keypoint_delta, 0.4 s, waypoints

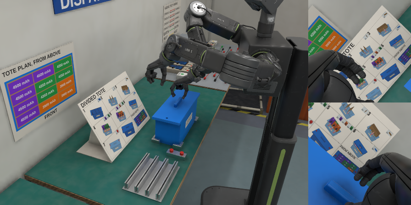R 132 631 1266, -9 100 -3, -93 -8 37, 36, tips 13 15 104, 20 64 105, 5 63 105, -8 33 54, -18 32 47. L 19 476 1083, 0 100 0, 83 0 -56, 35, tips 12 -15 104, 20 -63 105, 5 -63 105, -8 -34 55, -18 -33 50. Base. Camera 839, 1 47 88, 100 -2 0

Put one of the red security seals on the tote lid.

R499490373518500528501502478t500499500i500500500m500500500r500501502l500501503 L500500499496500503504500498t500500500l500500500 B500500500
